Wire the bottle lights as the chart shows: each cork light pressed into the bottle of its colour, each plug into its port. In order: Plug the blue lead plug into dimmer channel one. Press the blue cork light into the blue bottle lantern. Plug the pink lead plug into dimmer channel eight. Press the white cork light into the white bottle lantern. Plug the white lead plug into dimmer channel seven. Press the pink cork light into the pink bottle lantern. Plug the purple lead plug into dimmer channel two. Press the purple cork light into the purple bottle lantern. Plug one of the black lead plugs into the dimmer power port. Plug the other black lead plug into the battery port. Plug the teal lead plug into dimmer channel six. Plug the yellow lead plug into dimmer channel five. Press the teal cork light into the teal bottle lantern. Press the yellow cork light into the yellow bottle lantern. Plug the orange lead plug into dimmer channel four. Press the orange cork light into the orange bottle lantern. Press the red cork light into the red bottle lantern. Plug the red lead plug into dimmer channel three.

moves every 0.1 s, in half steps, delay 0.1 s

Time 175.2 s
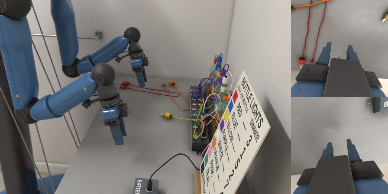C526 R490648478523597497487500401041e409632497 L510648596524597496482500402047e430631604

L558500425500518504500
L558500423500518504500
L556500425502516506500
L554502427503516510500
L552504429505518514500
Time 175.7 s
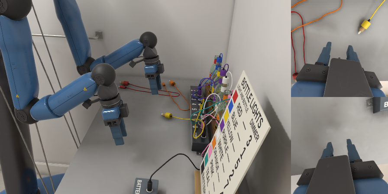C526 R490648478523597497487500401041e409632497 L526648575518598494467501406047e449626596

L548506433507516516500
L545506440507514518500
L541506444509514518500
L537506450511512519500
L532504454511512521500
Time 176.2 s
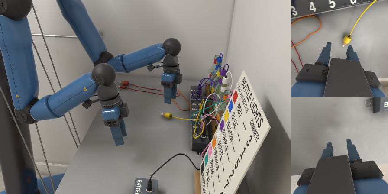C526 R490648478523597497487500401041e409632497 L539651557500600501453501412047e470614584

L528504460511510521500
L524504465511508521500
L522502469511508521500
L522502469509508516500
L520502471507508510500
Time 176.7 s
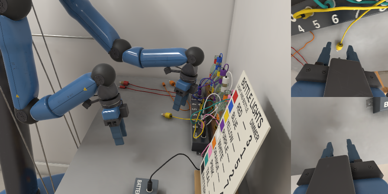C526 R490648478523597497487500401041e409632497 L546652547480597513445500416047e487593573

L513502483
hold
hold
hold
hold
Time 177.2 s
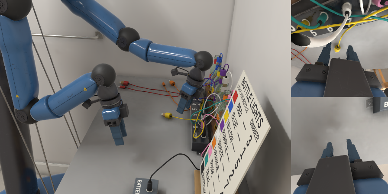C526 R490648478523597497487500401041e409632497 L549652544478596516443500418047e490587570

L486510509498502496482
L471522520496506494500
L458536530494508492500
L454540535491508490500
L459544528494506492500
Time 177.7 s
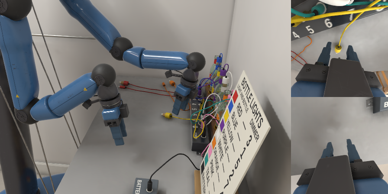C526 R490648478523597497487500401041e409632497 L542658549484598513439500420033e478606577

L471544520
L486534509500502500500
L496520502
L498508500
hold
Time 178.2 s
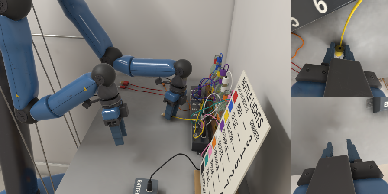C526 R490648478523597497487500401041e409632497 L537666552486598511437500422029e473611580

hold
L500500500502500500472
hold
L500500500500500500500
hold
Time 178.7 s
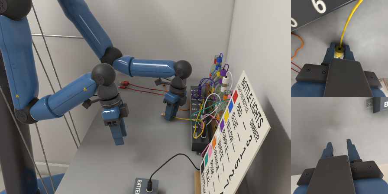C526 R490648478523597497487500401041e409632497 L537667552486598512437500422028e473611580

hold
hold
hold
hold
L498472502496496496500
L496442504491492490500
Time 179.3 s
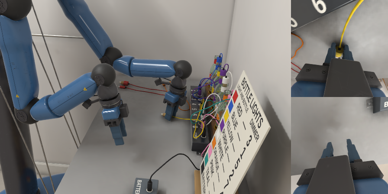C526 R490648478523597497487500401041e409632497 L537664552487599510438500421023e472612580

L496426506487492481500
L498422506483490473500
L502420506480490471500
L507422510480488471500
L515426517483486475500
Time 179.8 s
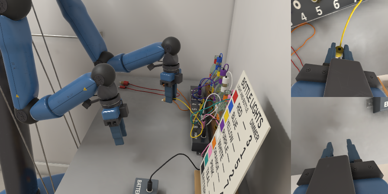C526 R490648478523597497487500401041e409632497 L537643554511599494446501416023e464618586

L525426525485486477500
L540428536487484479500
L553432545489482481500
L561440555493480484500
L567444558497478488500
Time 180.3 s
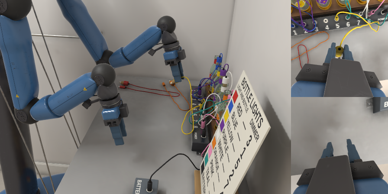C526 R490648478523597497487500401041e409632497 L549624565532594486461500408023e469616591

L567448560498478492500
L567448560498478492500
L567448556497480484500
L569450552495482474500
L579458548494482470500
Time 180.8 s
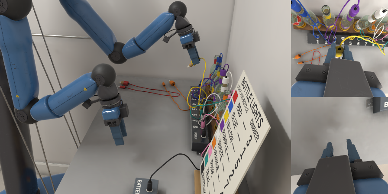C526 R490648478523597497487500401041e409632497 L569610581546588490479500402023e480609596

L588468539494484470500
L589486525497490474500
L585502509499494478500
L568510500499496484500
L548510495499500488500
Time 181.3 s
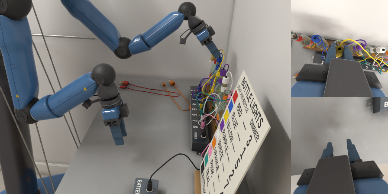C526 R490648478523597497487500401041e409632497 L591607587564576493489500401023e486604598

L524506495
L506502498
hold
hold
hold
L500500498497500488500
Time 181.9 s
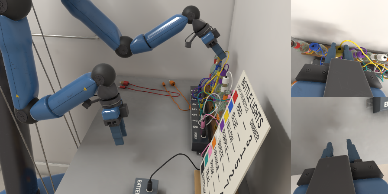C526 R490648478523597497487500401041e409632497 L595608586567574492488500401023e486603598

L502500498497500474500
L502500500496500468500
L502498500496500464500
L502500500496498462500
L502500500496500464500
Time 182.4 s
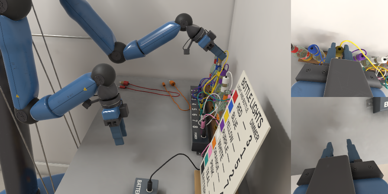C526 R490648478523597497487500401041e409632497 L595608586583554490488500401023e474614599

L500498500496500468500
L500500500496500472500
L500506500497500484500
L500514500500500494500
L500516500
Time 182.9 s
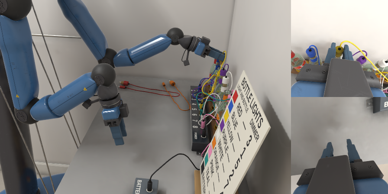C526 R490648478523597497487500401041e409632497 L596609586594533489488500401023e466619600

L500516500
L500514500
L498514500500500502500
L498516502
L498516502
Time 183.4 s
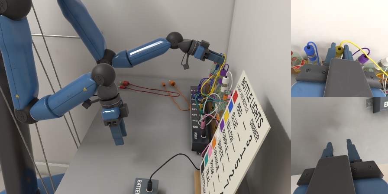C526 R490648478523597497487500401041e409632497 L596612586594533489488500401023e465620600

L498516502
hold
hold
L498514500500500504500
L496522500500500506500
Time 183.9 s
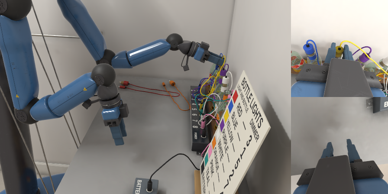C526 R490648478523597497487500401041e409632497 L596614586594533489488500401023e465620600

L496530500
L496536502
L496538502
L496532502
L496526500500500508500
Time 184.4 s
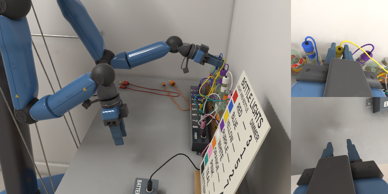C526 R490648478523597497487500401041e409632497 L596616586594533489488500401023e464620600

L496522500
L498510500500500504500
R502500500 L500498502500500502500
L500496502
L500496502500500500500
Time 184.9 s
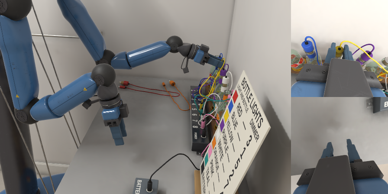C526 R490648478523597497487500401041e409632497 L596616586593534489488500401023e464620600

hold
hold
L500496500500500498518
hold
hold
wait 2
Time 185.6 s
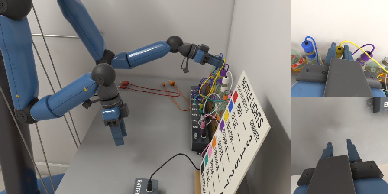C526 R490648478523597497487500401041e409632497 L596616586594533489488499401030e465620600

hold
L496500500
L478494503
L454490504500500502500
L428490508503500510500
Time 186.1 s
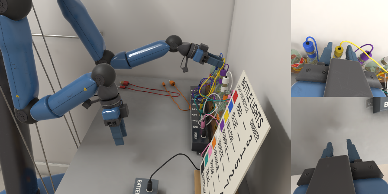C526 R490648478523597497487500401041e409632497 L592615586594533489488500401041e461622601

L408492511503500518500
L399502513504502528500
L403516517504506538500
L423526522506516542500
L441534527508526544500
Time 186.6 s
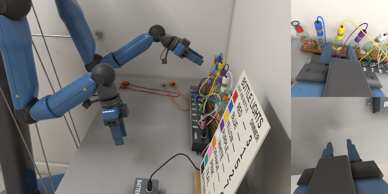C526 R490648478523597497487500401041e409632497 L567616590583555487485500401041e452626603

L458538530510532542500
L468538532512534539500
L470536534514534539500
L470534536516534537500
L470534538520534535500
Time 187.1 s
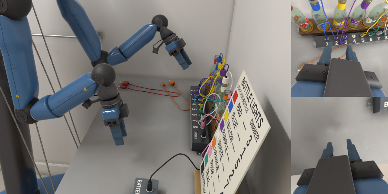C526 R490648478523597497487500401041e409632497 L557626599551583475456500410041e462621608

L470534540522534533500
L470536542521538527500
L470538546521540517500
L474534545527532509500
L478530541536526504500
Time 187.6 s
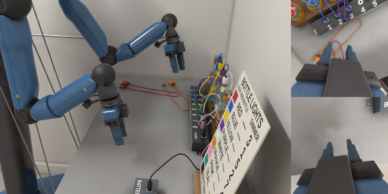C526 R490648478523597497487500401041e409632497 L549636611522596482427503432041e466619611

L480526537542526506500
L480524537543526510500
L478526541543528516500
L476528545543532522500
L476528545542530528500
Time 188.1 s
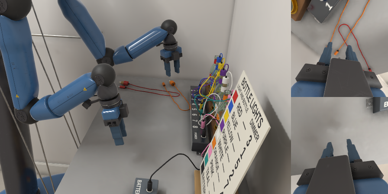C526 R490648478523597497487500401041e409632497 L543644622511598516411517458041e464620607

L474526543540528532500
L476522541536524532500
L480520535530518528500
L485514527521514517500
L491508519514512505500
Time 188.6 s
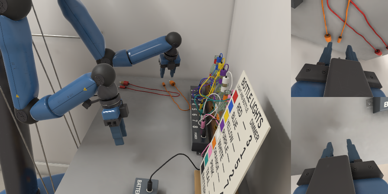C526 R490648478523597497487500401041e409632497 L537651633492588546401500483041e464620605

L497504510508506502500
L498502502504502500500
hold
hold
L501520516502500500492
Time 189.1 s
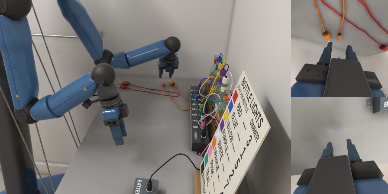C526 R490648478523597497487500401041e409632497 L536652635494586551401500488041e462621605

L500544530506500502500
L496556532508500502500
L498556528508502500500
L499542518
L498524506502500500500
